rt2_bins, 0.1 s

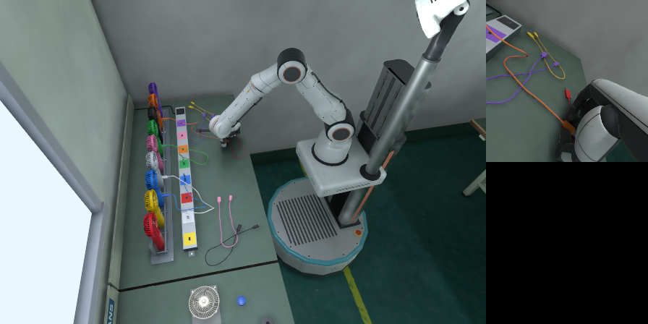R 505 -296 -2, -3 -5 -100, -39 -92 5, 8, tips 24 46 154, 25 89 156, 9 62 105, -14 57 94, -30 55 85. Base. Camera 669 787 1137, -15 -62 -77, -97 24 -1

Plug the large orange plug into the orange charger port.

0 128 128 128 128 128 128 251 128 129 128 128 127 128 128 128 128 128 128 128 128 128 128 128 128 128
